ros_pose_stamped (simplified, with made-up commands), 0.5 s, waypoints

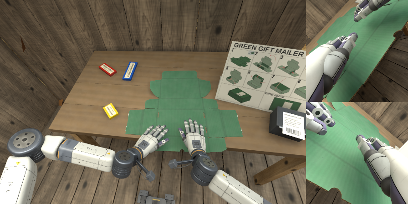R 568 -186 800, 30 9 -95, 94 11 31, 30, tips 56 104 75, 27 143 97, 5 153 102, -17 144 97, -40 123 85. L 523 -36 805, 24 -12 -96, -87 42 -27, 29, tips 56 -104 74, 27 -144 97, 5 -153 102, -17 -142 102, -40 -123 85. Base. Camera 257 -143 1533, 58 18 -80, 16 -98 -10
right_pose: {position: {x: 0.5678, y: -0.1861, z: 0.8000}, orientation: {x: 0.652, y: 0.741, z: 0.138, w: 0.084}}
right_gripper: {position: 0.0295}
right_thumb: {thumb_x: 0.0559, thumb_y: 0.1036, thumb_z: 0.0747}
right_index: {index_x: 0.0267, index_y: 0.1431, index_z: 0.0966}
right_middle: {middle_x: 0.0045, middle_y: 0.1531, middle_z: 0.1018}
right_ring: {ring_x: -0.0175, ring_y: 0.1445, ring_z: 0.0971}
right_little: {little_x: -0.0395, little_y: 0.1226, little_z: 0.0847}
left_pose: {position: {x: 0.5231, y: -0.0361, z: 0.8053}, orientation: {x: -0.527, y: 0.839, z: -0.117, w: 0.069}}
left_gripper: {position: 0.0294}
left_thumb: {thumb_x: 0.0555, thumb_y: -0.1041, thumb_z: 0.0743}
left_index: {index_x: 0.0268, index_y: -0.1439, index_z: 0.0967}
left_middle: {middle_x: 0.0045, middle_y: -0.1531, middle_z: 0.1017}
left_ring: {ring_x: -0.0172, ring_y: -0.1418, ring_z: 0.1015}
left_little: {little_x: -0.0397, little_y: -0.1227, little_z: 0.0851}
base: {forward: 0.0000, left: 0.0000, turn_left: 0.000}

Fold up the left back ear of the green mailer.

right_pose: {position: {x: 0.5561, y: -0.1813, z: 0.7401}, orientation: {x: 0.612, y: 0.776, z: 0.121, w: 0.097}}
right_gripper: {position: 0.0298}
right_thumb: {thumb_x: 0.0560, thumb_y: 0.1036, thumb_z: 0.0746}
right_index: {index_x: 0.0267, index_y: 0.1431, index_z: 0.0971}
right_ring: {ring_x: -0.0174, ring_y: 0.1444, ring_z: 0.0977}
right_little: {little_x: -0.0399, little_y: 0.1231, little_z: 0.0841}
left_pose: {position: {x: 0.5409, y: 0.0046, z: 0.7679}, orientation: {x: -0.621, y: 0.774, z: -0.095, w: 0.076}}
left_thumb: {thumb_x: 0.0558, thumb_y: -0.1037, thumb_z: 0.0744}
left_index: {index_x: 0.0267, index_y: -0.1438, index_z: 0.0967}
left_middle: {middle_x: 0.0043, middle_y: -0.1528, middle_z: 0.1020}
left_ring: {ring_x: -0.0175, ring_y: -0.1449, ring_z: 0.0974}
